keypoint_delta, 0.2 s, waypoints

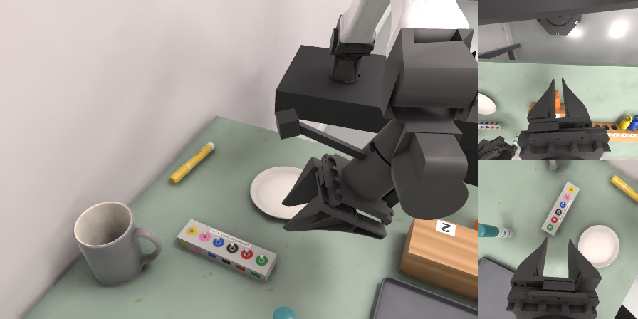R 58 387 334, -49 87 3, 5 0 100, 40. L 418 379 475, -1 100 0, 94 1 -33, 14. Camera 489, -2 66 75, 100 3 0

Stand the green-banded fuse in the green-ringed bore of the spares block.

R507479511515509504514509495 L500500500
